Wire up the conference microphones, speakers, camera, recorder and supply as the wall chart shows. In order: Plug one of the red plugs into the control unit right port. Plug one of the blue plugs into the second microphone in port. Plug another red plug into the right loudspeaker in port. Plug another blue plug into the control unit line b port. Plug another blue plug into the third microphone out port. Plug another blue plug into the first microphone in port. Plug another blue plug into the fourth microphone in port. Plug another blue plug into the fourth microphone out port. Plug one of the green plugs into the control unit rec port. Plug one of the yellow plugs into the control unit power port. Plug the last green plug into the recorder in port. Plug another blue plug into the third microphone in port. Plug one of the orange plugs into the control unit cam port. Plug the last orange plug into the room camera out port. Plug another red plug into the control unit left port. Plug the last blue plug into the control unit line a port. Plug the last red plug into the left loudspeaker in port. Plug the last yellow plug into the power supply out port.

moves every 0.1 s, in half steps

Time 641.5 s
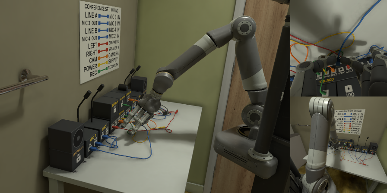C518 R498635534464593507449486415008t500483658i530601674m500514660r470595676e602509524

R431518540504454499500
R438522533509466497500i500496502
R448520527510476498500
R461518518510486498500i500496501
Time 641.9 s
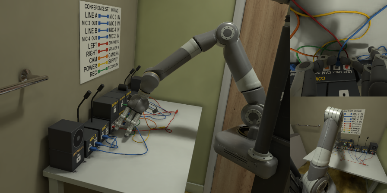C518 R484639541465594504471493405008t500483658i530597676m500514660r470595676e590517536

R474516512510496498500
R485510504508500499500
R491504503t500512493i500499500m500481488r500499500
R497502504t500509495i500498501m500486492r500498501
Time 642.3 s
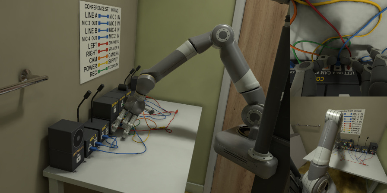C518 R481642543466594508471498404008t500483658i530594676m500514660r470594676e586520535

R498500500502500500500t500507496m500489494r500498501
Ri500500501
Ri500501500r500501500
hold
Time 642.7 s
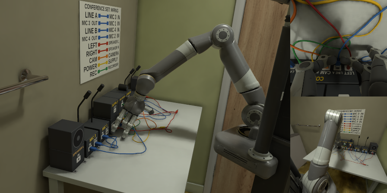C518 R481642543466594508471498404008t500483658i530594677m500514660r470594677e585520535

hold
R498500502502500502500
R496500501
R491500503504500501500
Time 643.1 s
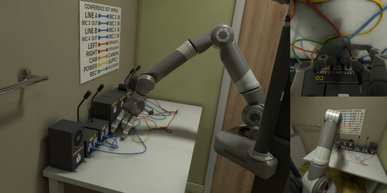C518 R480642543465593510471499404008t500483658i530594677m500514660r470595677e585520534

R489500504504502501500
R490500502
R491498503
R493500503
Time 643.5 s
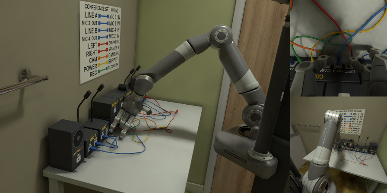C518 R478641544465593511470500404008t500483658i530594677m500514660r470595677e583520534

R496500501
Rm500488494
Rt500509495i500501500m500486492
Rt500510494m500484491
Rt500511494m500482490
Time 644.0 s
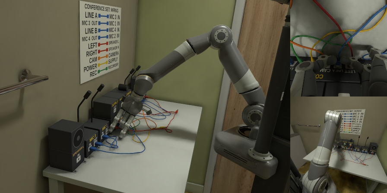C518 R478641544465593511471500404008t500483658i530595676m500514660r470595677e583521534

Rt500513493m500480488
Rt500517490i500501499m500474483r500501499
R496500501500498500500t500521486i500500499m500469477
R491500503500496500500m500468477
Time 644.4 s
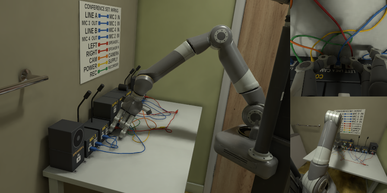C518 R478641544465593511471500404008t500483659i530595676m500514661r470595676e583521534

R485500504500492502500r500499500
R481500505500490502500r500499500
R483500504500492500500t500522485i500500501m500468476
R481500503
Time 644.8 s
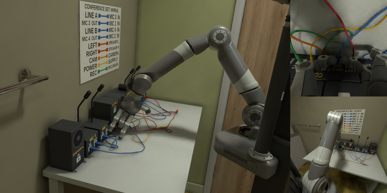C518 R476641545465593509476500403008t500483659i530595676m500514661r470594676e582522536

hold
hold
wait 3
R492502501t500521486i500501499m500469477r500501500
R494500501t500515490i500510494m500478485r500506497
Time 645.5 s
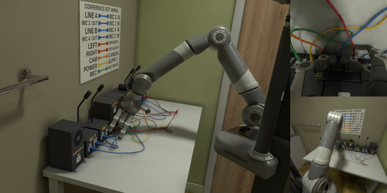C518 R476641545464593509477501403008t500483659i530595677m500514661r470595676e582522536

R498500500t500505496i500517491m500493495r500514493
R502502498t500499499i500527482m500502499r500523487
R505504497501502496500i500519487m500503499r500527482
R505506495503504494500t500498499i500512491m500503499r500520486
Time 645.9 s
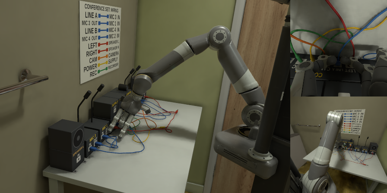C518 R476642544465593510476501403009t500482658i530618662m500515660r470615665e582522536

R503506494i500506495r500510492
R503506496500502498500m500502501
Ri500502498
R500504498500500498500m500503502
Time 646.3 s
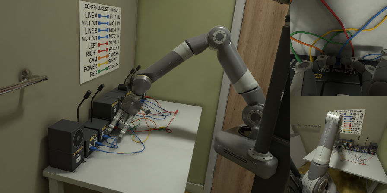C518 R477642544467594511474502403011t500481657i530624658m500515659r470625657e582522535

hold
hold
R500504498502500498500t500505501m500497501
R500504498504502499500m500496501
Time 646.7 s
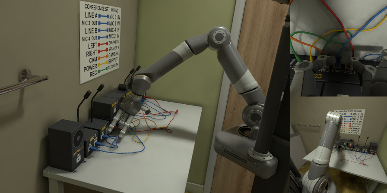C518 R477642544467594512474503403011t500481657i530625657m500515659r470625657e581522534

R500504500506502499500t500500501
Rt500499499m500495500
Rm500495500
Rm500495500
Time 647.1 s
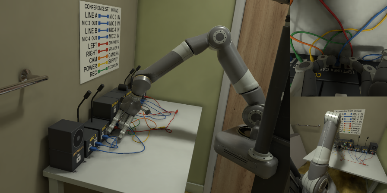C518 R477642543467594514474505404008t500481658i530625657m500512660r470625657e581522533

R495506505m500495500
R491506507m500494500
R482504510
R476506513
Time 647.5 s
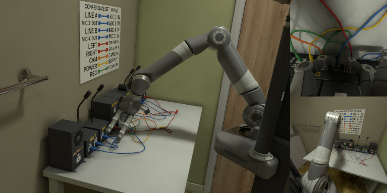C518 R476641543468594513474505403005t500480658i530625657m500508659r470625657e580522533

R474506514m500495500
R474506512t500505498i500499501m500496498r500499501
Rt500513493i500494505m500485491r500496503
Rt500520488i500493506m500476482r500493506
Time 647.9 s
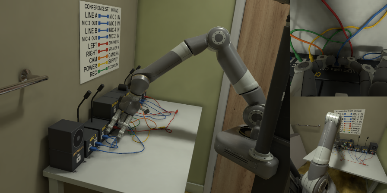C518 R476641544468594513474504404004t500480659i530622659m500507658r470622659e580523534

Rt500522486i500493506m500473480r500493506
Ri500492506r500492506
Rt500522486i500492506r500492506
Ri500492506m500472480r500492506
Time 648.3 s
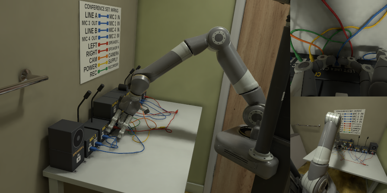C518 R476641544468594513474504404004t500480659i530613666m500507658r470615665e580523534

Ri500494504r500495504
Rt500517490i500500499m500480487r500498501
R476504511t500508495i500509493m500496496r500506495
R480504509t500501498i500515489m500508501
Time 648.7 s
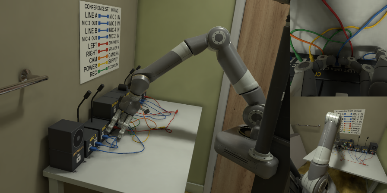C518 R476641544468594513474505404004t500481658i530614665m500508658r470616664e580523534

R485502506502500500500t500500499i500513490m500511502
R491500503m500511503r500507494
R496496497500500500500i500502498m500512504r500508493
R501492494t500499500i500504496m500511505r500508493
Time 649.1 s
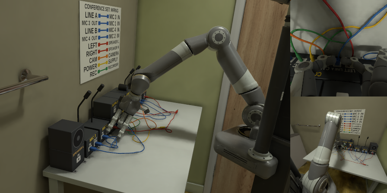C518 R476641544468594513474504404014t500481658i530621660m500518659r470624657e581522534

R507488497t500499500i500503497r500503497
R515484496t500499500i500505496m500499501r500499500
R523478495500502500500m500496499r500498502
R535476495500504500500i500504496
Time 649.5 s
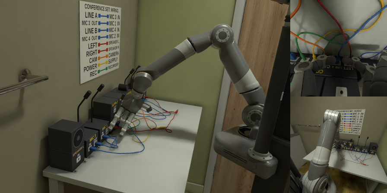C518 R479637543468594513473504404016t500480658i530624657m500519661r470625656e584520532

R549474497500508498500i500501499
R564476507498516498500
R574482519498526498500
R582486532497538495500
